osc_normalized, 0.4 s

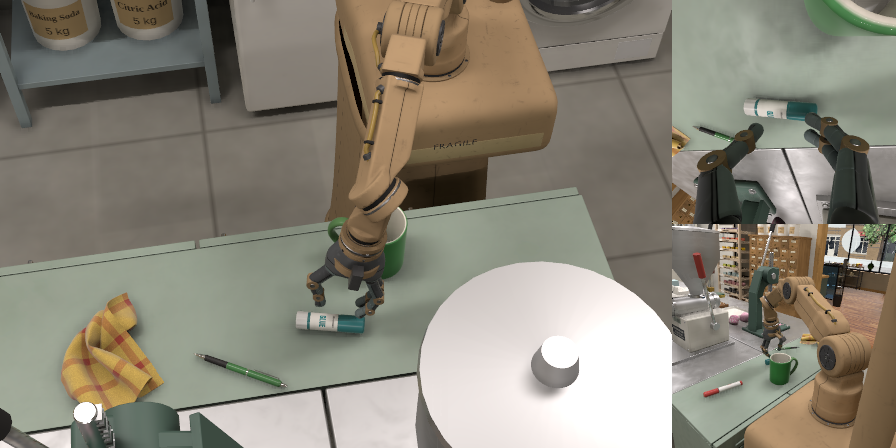R 448 -209 61, 5 -22 -97, 22 96 -20, 41, tips 0 -28 122, 10 28 123, -10 27 123. Camera 1200 -328 1295, -58 9 -81, 16 99 -1

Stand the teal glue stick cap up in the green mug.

[0.007, 0.041, 0.022, -0.156, 0.158, 0.402, 0.22, 0.000, 0.000, 0.000, 0.000, 0.000, 0.000, 0.000, 0.000, 0.000]
